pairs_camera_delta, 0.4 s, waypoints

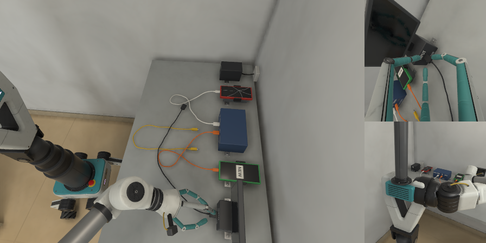R 85 302 636, 76 41 51, -64 35 68, 38, tips 0 -22 200, 23 14 199, -24 14 200. Base. Camera 781, -3 -53 -84

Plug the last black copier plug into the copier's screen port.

position x=-46 y=-124 z=+61 rotation rx=-1.3 ry=-13.1 rz=-18.4 grip=-5 thumb thumb_x=+0 thumb_y=+0 thumb_z=+0 index index_x=-3 index_y=-2 index_z=+0 middle middle_x=+3 middle_y=-2 middle_z=+0 | base forward=+0 left=+0 turn_left=+0.0
